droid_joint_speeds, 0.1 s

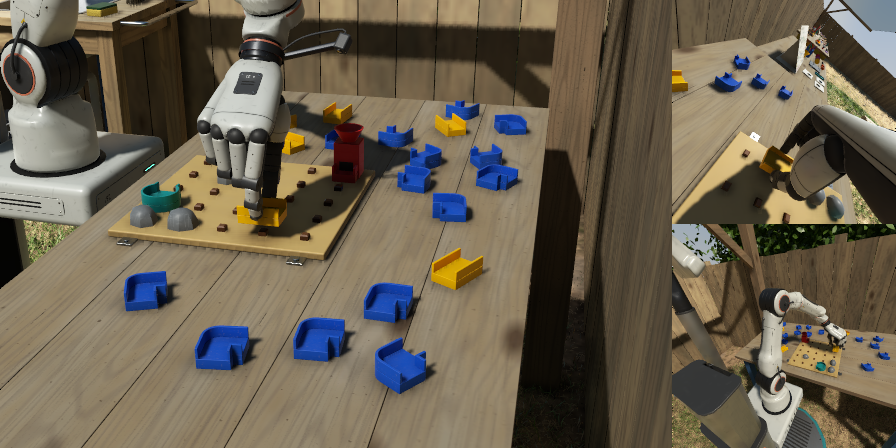R joints 12 12 111 -63 67 84, 553 -230 68, 1 0 -100, 1 -100 0, 19, tips 21 40 176, 21 96 178, 9 64 89, -14 61 80, -31 59 72. Torso joints 388. Base. Camera 971 -1284 545, -26 87 -42, 96 28 -1

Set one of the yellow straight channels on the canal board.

[0.02, 0.07, 0.05, -0.02, -0.12, 0.13, 0.97, 0.000, 0.000, 0.000, 0.000, 0.000, 0.000, 0.000, 0.000, 0.000, 0.000, 0.000, 0.000, 0.000, 0.000, 0.000, 0.000, 0.000, 0.000, 0.00]
